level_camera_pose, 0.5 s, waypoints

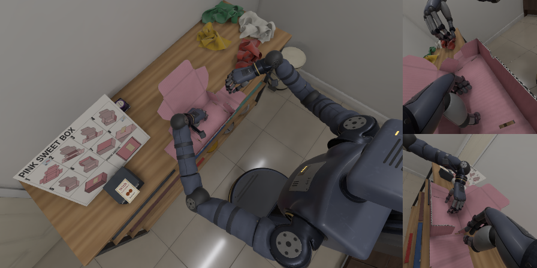R 119 775 519, -34 94 -7, -91 -35 -22, 7, tips 15 36 124, 21 58 125, 4 58 126, -12 58 121, -28 60 109. L -43 872 390, -1 100 1, -59 1 -81, 57, tips 14 -11 124, 21 -84 125, 4 -82 125, -12 -85 121, -27 -87 109. Base. Camera 1749, -4 93 36, 100 4 0
R530694380466594493409465478007t500500500i500500500m500500500r500500500l500500500 L489718347499600501441501419057t500500500i500500500m500500500r500500500l500500500 B500500500

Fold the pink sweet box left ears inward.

R544701375464593492409463479039t500483500i500517500m500516500r500516500l500515500 L489723347500600500441499419058t501500501i500501500m500499501
